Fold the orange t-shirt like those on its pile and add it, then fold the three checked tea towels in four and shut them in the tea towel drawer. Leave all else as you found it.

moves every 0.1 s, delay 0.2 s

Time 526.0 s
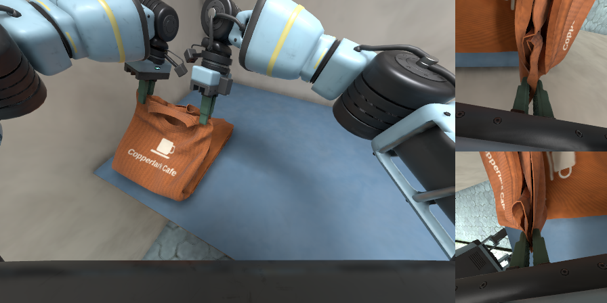C552 R485568331475591467538540583007e557530300 L434568354456587478462459417008e425518297 E500552

hold
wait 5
R502500503 L501500503
R503500507 L503500506
R504501510 L505501510
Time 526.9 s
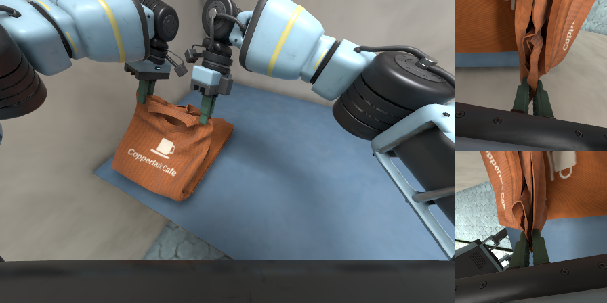C552 R485568331475591466538541583007e557531300 L434568354456587478462460417008e425518297 E500552

R504501512501500499500 L505501511499500501500
R504500510 L504501509
R502500507 L503500506
L501500503
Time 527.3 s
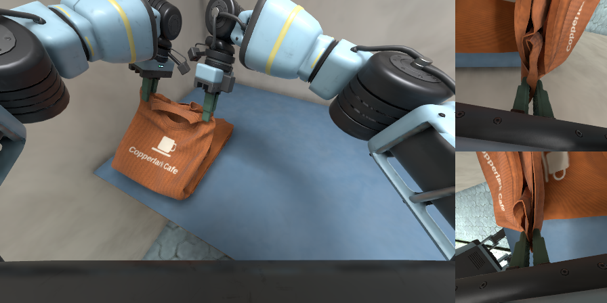C552 R487568334475591467538541583007e555530300 L436568358456587477462459417008e433521298 E500552

hold
R501500500
hold
hold
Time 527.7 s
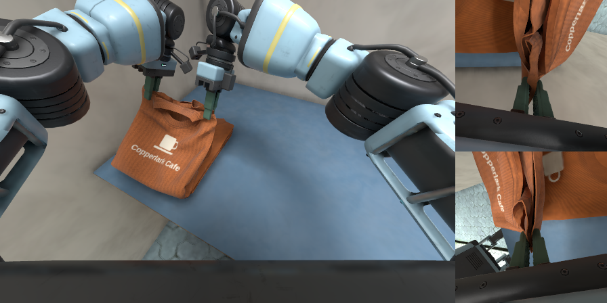C552 R487568336476591467538540583007e553530299 L437568360455587477462459417008e437523299 E500552

R499499499
R498499498500499500500 L498500498500499500500 B501500498
R496500495 L495500494 B504500496
R494500493499498500500 L492500490500498500500 B507500494
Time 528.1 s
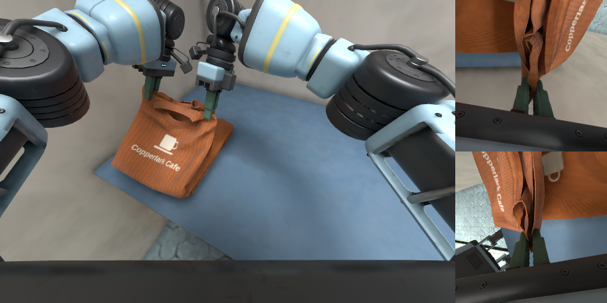C552 R487568336476591467538540583007e553530300 L437568359455587477462459417008e437523299 E500552

R492500491 L490500487 B509501492
R490500488500498500500 L488501484499498500500 B511501489
R488500485500497501500 L487500481499497500500e471488491 B513500487
R488500484500497501500 L486500480499496500500 B514500487
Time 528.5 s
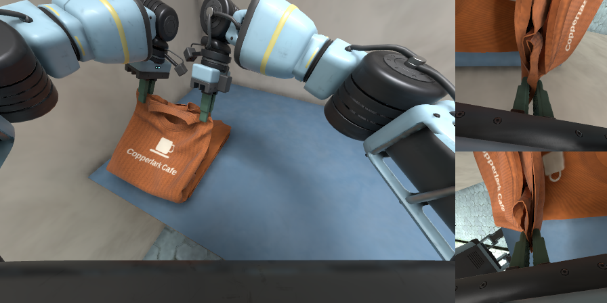C552 R485568333476591466537541584007e552530299 L433568355456587477464459416008e427520297 E500552

R488500484500497500500 L486499479 B515500486
R487500483500497500500 L485500477499497500500 B515500485
R487500482499497500500 L485500477500496500500 B515500485
R489500483499497500500 L486500478500496500500 B515500486
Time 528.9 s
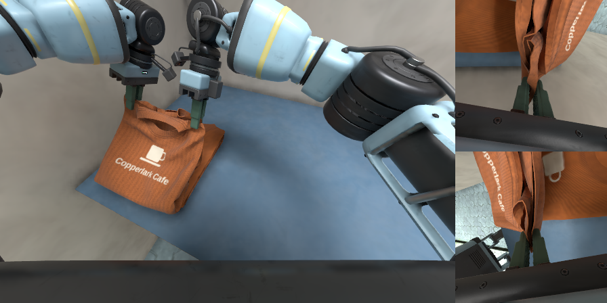C552 R479568326478591466533540586007e552530299 L427568346457587475467459415008e414515292 E500552

R489499484500497500500 L487499479499497500500e479492488 B514500487
R490500486500497500500 L489500481499498500500e482495490 B512500488
R492500487 L491500484500498500500e484497491 B510501490
R494500489 L493500487500498500500 B508501492
